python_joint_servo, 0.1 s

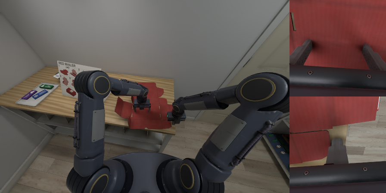R joints 4 28 7 123 -44 39 41, 368 -210 14, 0 -5 -100, -1 -100 5, 0. L joints -24 51 0 92 -25 48 41, 476 19 15, 0 0 -100, -1 -100 0, 100. Torso joints 457. Base. Head 0 49. Camera 50 -1 669, 66 0 -75, 0 -100 0
right.servo_j([0.063, 0.487, 0.122, 2.152, -0.772, 0.684, 0.712])
right.gripper.move(0.000)
left.servo_j([-0.415, 0.888, -0.004, 1.598, -0.428, 0.846, 0.719])
left.gripper.move(0.100)
torso.move(0.457)
base.move(0.000, 0.000, 0.000)
head.move(-0.002, 0.849)

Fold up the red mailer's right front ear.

right.servo_j([0.046, 0.501, 0.121, 2.149, -0.777, 0.682, 0.733])
left.servo_j([-0.409, 0.904, -0.007, 1.598, -0.430, 0.832, 0.719])
